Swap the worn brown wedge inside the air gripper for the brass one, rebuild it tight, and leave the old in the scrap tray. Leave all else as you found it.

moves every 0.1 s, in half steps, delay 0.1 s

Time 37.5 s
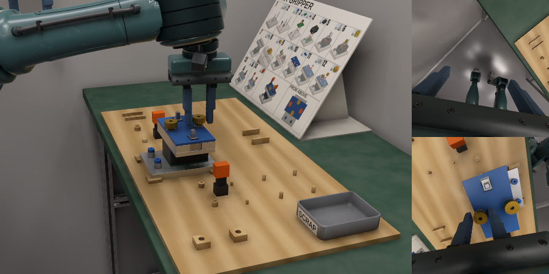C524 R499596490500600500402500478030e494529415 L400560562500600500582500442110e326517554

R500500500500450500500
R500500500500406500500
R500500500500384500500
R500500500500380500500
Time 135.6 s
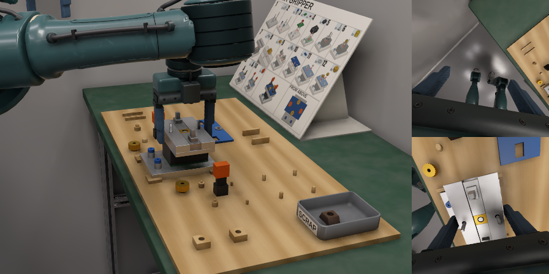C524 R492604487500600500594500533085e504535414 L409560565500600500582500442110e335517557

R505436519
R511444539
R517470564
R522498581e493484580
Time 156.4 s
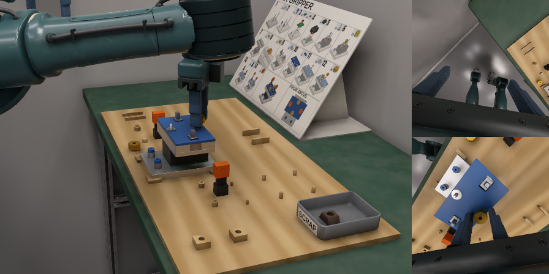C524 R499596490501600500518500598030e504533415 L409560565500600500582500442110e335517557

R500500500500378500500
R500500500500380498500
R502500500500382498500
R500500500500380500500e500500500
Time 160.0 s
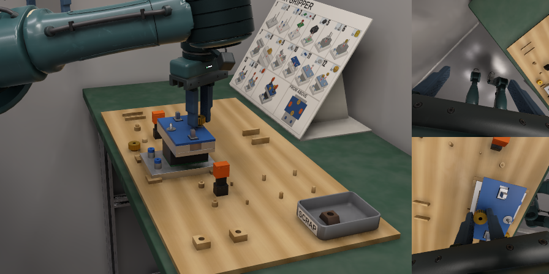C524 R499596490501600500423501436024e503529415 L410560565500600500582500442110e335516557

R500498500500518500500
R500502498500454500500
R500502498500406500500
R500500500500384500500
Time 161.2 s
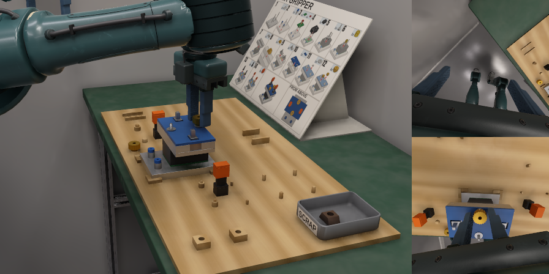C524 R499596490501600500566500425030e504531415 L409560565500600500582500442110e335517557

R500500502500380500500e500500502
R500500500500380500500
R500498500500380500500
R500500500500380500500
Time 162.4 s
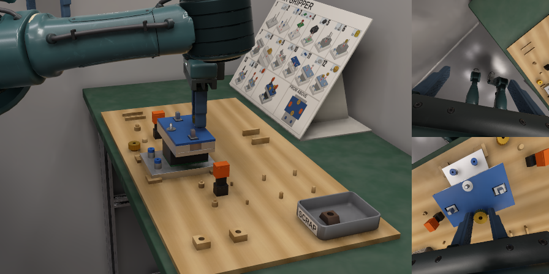C524 R499596490500600500474500596030e504533415 L409560565500600500582500442110e335517557

R500500500500380500500
R500500500500380500500
R500500500500388500500
R500500500500430500500
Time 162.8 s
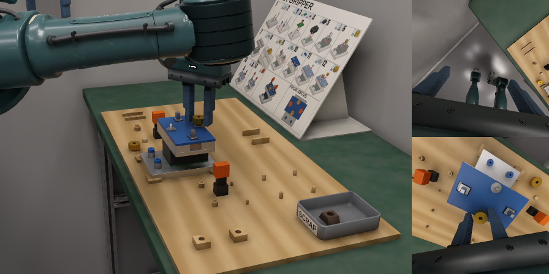C524 R499596490500600500408500539030e504534414 L409560565500600500582500442110e335517557

R500500500500474498500
hold
R500500500500500500500
hold
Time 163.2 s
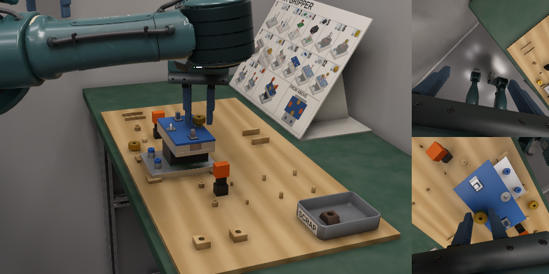C524 R499596490500600500400500509030e504535414 L409560565500600500582500442110e335517557

hold
R500500500500550500489e498488502
R500500500500600500500
R500498500500618500500
R500500500500620500500
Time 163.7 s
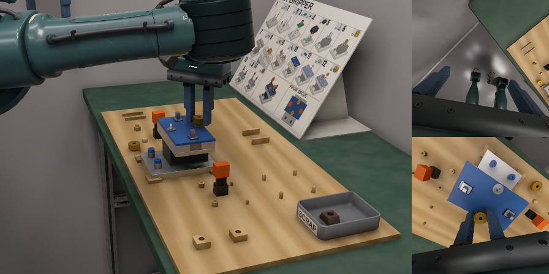C524 R499596489500600500415500553024e504533415 L409560565500600500582500442110e335517557

R500500500500620500500
R502500500502622500492e499494496
R502500500502620500500
R502500500500620500500
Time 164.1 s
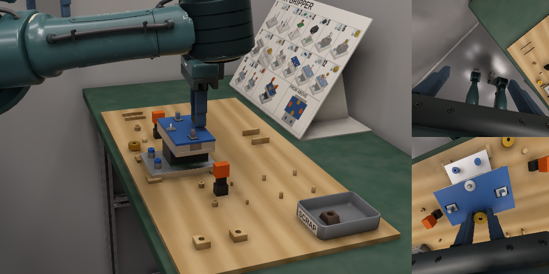C524 R499596490501600500487500599024e504533415 L409560565500600500582500442110e335516557

R502500500500622502500e499496496
R502500500502622502500
R502500498500622500500
R502500498500622500500e498492502
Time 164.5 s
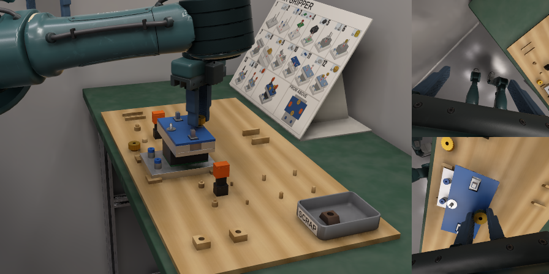C524 R499596490500600501570500572024e504533415 L409560565500600500582500442110e335517557

R502500498500620500500
R500500498498620500500
R500500498498622500500
R500498498500622502500e498492502
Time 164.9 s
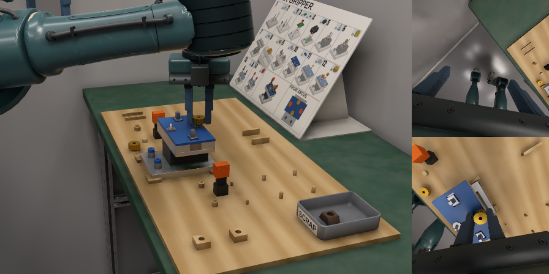C524 R499596490501600500600499491024e504532415 L410560565500600500582500442110e335517557

R500498498500620502500
R500498498500620500500
R498498498500620502500
R498498498500620502500e498492502
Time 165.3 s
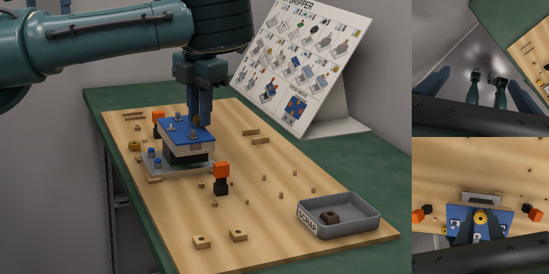C524 R499596490501600500555500416024e504531415 L410560565500600500582500442110e335517557

R498498498500620502500
R498498498500620502500
R498498498500620502500
R498498498500620502500e498490500
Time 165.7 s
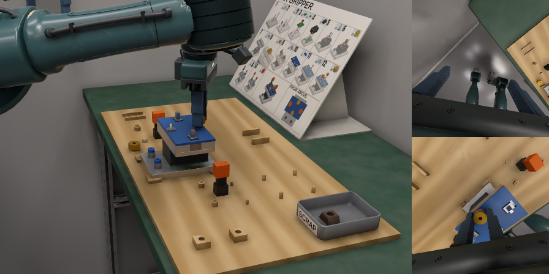C524 R499596490501600500469501405024e503530415 L410560565500600500582500442110e335517557

R498498500500620502500
R498498500500612500510
R498498500500572500506
R498498500500516502500
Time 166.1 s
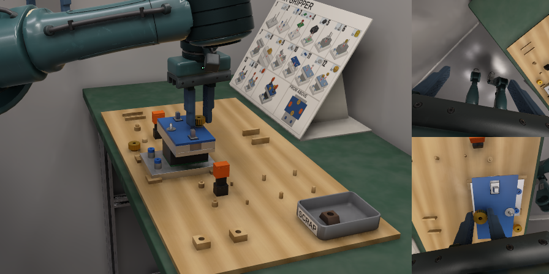C524 R499596490501600501409501459030e503528415 L410560565500600500582500442110e335516557

R500500500500454502500
R502502500500406500500e500500500
R500502500500384498500
R500500500500378498500
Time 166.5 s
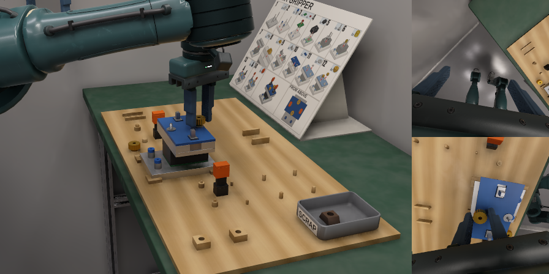C524 R499596490500600501434501425030e503529415 L410560565500600500582500442110e335516557

R500500500500378500500
R500500500500380500500
R500500500500380498500e500500500
R500500498500378498500
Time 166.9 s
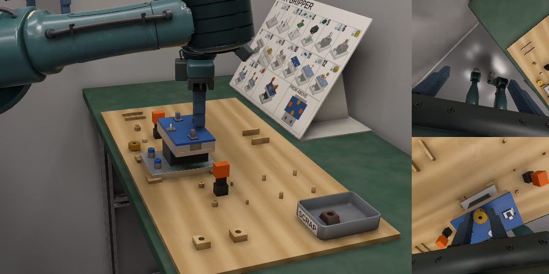C524 R499596490500600500517500401030e504530415 L410560565500600500582500442110e335516557

R500498500500378500500
R500500500500382500500
R500500502500380500500e500500500
R500500500500378500500
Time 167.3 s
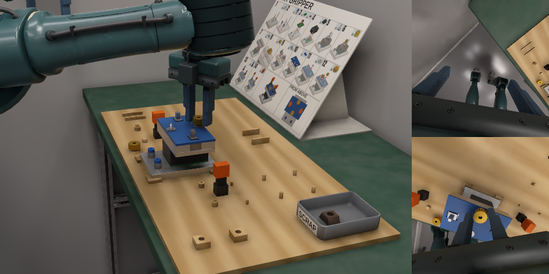C524 R499596490500600500587500451030e504531415 L410560565500600500582500442110e335516557

R500500500500378500500
R502500500500380500500
R502500500500380500500e500500500
R500500500502380500500
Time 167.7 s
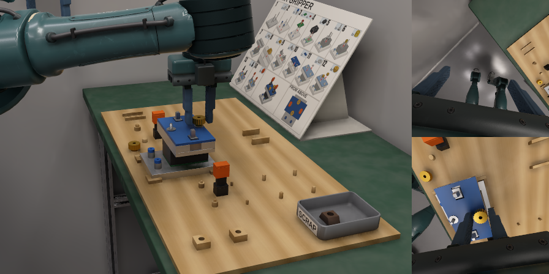C524 R499596490500600500592500538030e504532415 L410560565500600500582500442110e335517557

R500500500502380500500
R500500500500380498500
R500500500500378498500e500500500
R500500500500380500500
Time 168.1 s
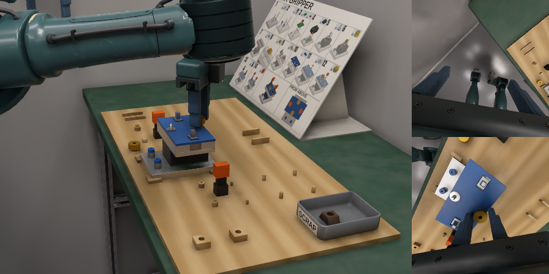C524 R499596490501600500528499596030e504533414 L410560565500600500582500442110e335516557

R500500500500380500500
R500500498500380500500e500502500
R500500500500380498500
R500500500500382498500
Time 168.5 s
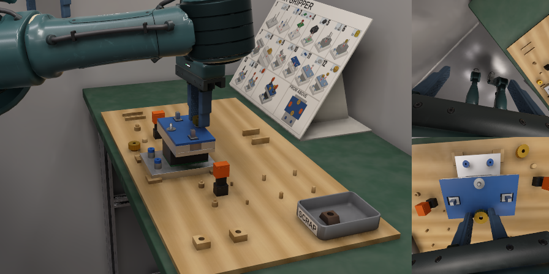C524 R499596489500600501442500582030e504534414 L410560565500600500582500442110e335517557

R500500500500380500500
R500500500500386500500e500500500
R500500500500430498500
hold
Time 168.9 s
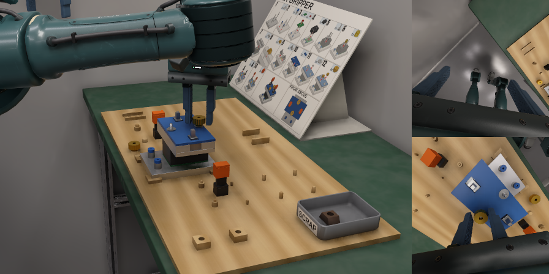C524 R499596489500600501401500513030e504534414 L410560565500600500582500442110e335517557

R500500500500496500500
hold
hold
R500500500500550500489
R500500500500600500500
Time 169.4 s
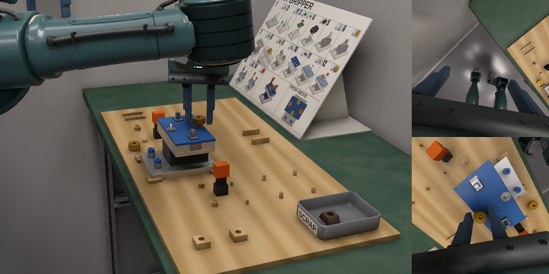C524 R499596490500600501400500508030e504534414 L410560565500600500582500442110e335517557

R500502500500620502500e499492504
R500500500500618502500
R500500500500620500500
R500500500500622500492
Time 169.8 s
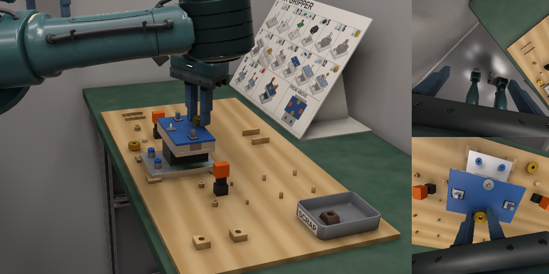C524 R499596490500600501436500577024e504533414 L409560565500600500582500442110e335517557

R502500500500622502500
R502500500500622502500e500496498
R502500500500622500500
R502500500500620500500e498490502
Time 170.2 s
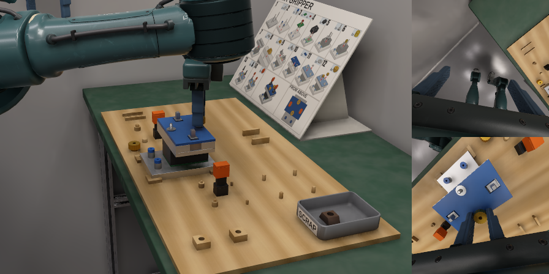C524 R499596490500600500521500598024e504533415 L409560565500600500582500442110e335516557

R502500498500622500500
R502500498500622500500
R500500498500622500500
R500500498500620500500e498492502
